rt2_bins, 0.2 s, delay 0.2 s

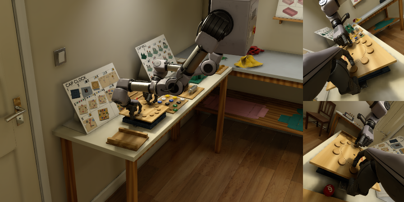R 461 -82 57, -4 18 -98, 27 95 16, 20, tips 15 22 109, 23 69 110, 5 45 62, -12 43 56, -28 40 51. L 482 93 58, -9 -16 -98, -2 99 -16, 19, tips 15 -23 108, 23 -69 110, 5 -45 63, -12 -43 56, -28 -40 51. Base. Camera -322 1805 1037, 35 -84 -42, -92 -38 0

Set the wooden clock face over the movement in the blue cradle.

0 128 129 125 128 128 128 242 128 128 128 128 128 128 128 128 128 128 128 128 128 128 128 128 128 123 128 128 128 243 128 128 128 128 128 128 128 128 128 128 128 128 128 128 128 128 128 128
